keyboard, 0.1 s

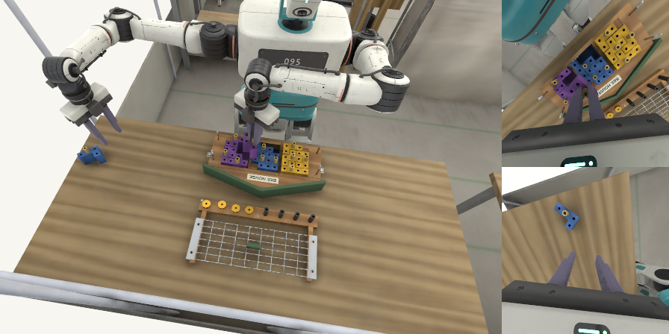R -438 736 539, 7 100 -3, 53 -1 85, 50. L 37 709 517, 0 100 0, 75 -1 -66, 13. Base. Camera 878, 3 87 50, 100 -4 0

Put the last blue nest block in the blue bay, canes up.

R> a25 f3 s2 e6 j1 L> a6 f7 w5 e2 x13
